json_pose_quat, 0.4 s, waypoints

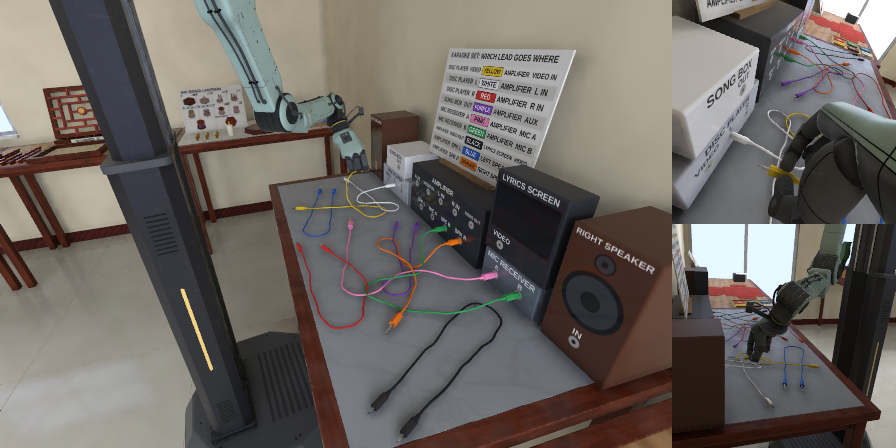R 509 233 879, 30 2 -95, -18 -98 -8, 0, tips 23 44 128, 26 68 130, 8 55 75, -14 52 67. Base. Camera 17 -816 1310, 29 82 -49, 93 -37 -6
{"arm": {"position": [0.509, 0.233, 0.879], "rotation": [0.025, -0.984, 0.094, -0.149], "gripper": 0.000, "thumb": [0.023, 0.044, 0.128], "index": [0.026, 0.068, 0.130], "middle": [0.008, 0.055, 0.075], "ring": [-0.014, 0.052, 0.067]}, "base": [0.000, 0.000, 0.000]}

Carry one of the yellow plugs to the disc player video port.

{"arm": {"position": [0.529, 0.229, 0.843], "rotation": [0.027, -0.985, 0.089, -0.148], "thumb": [0.025, 0.054, 0.123], "index": [0.027, 0.058, 0.123]}, "base": [0.001, 0.000, 0.000]}
